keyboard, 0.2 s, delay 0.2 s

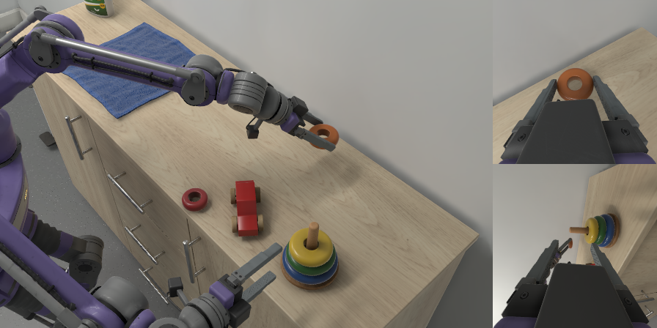R 28 783 489, 67 19 72, -13 98 -14, 65. L 160 828 864, 72 67 18, 24 0 -97, 72. Camera 930, -2 73 68, 100 2 0

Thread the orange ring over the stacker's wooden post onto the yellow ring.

R> r1 z15 L> a8 r15 s47 e8 x6
